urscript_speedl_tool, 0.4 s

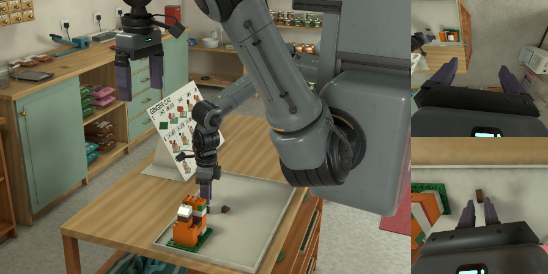R 6 772 1353, 0 100 0, 20 0 98, 24. L -136 298 991, 0 100 0, -53 0 -85, 94. Base. Camera 831, 0 38 92, 100 0 0

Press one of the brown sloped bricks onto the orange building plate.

speedl(in_tool([0.000, 0.001, 0.016, 0.00, 0.00, 0.00]), a=5) # right
rq_move(191) # right
speedl(in_tool([0.000, 0.000, 0.000, 0.00, 0.00, 0.00]), a=5) # left
rq_move(0) # left
set_base([0.000, 0.000, 0.000])
